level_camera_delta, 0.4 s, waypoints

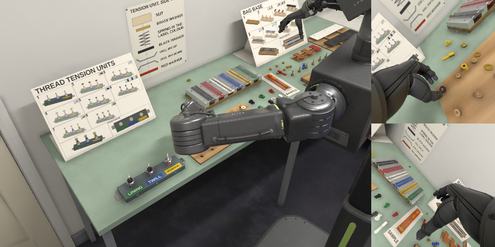R 419 642 1304, 0 100 0, -72 0 69, 81, tips 13 -10 103, 18 89 104, 3 90 105, -11 90 102, -24 88 86. L -45 877 960, 0 100 0, 55 0 -83, 25, tips 12 -20 105, 20 -58 105, 5 -58 105, -8 -33 56, -18 -33 50. Base. Camera 933, -3 65 76, 100 4 0

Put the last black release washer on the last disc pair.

R500500500 L499530498500500500499t500499500m500500500r500500500l500500500 B500500500
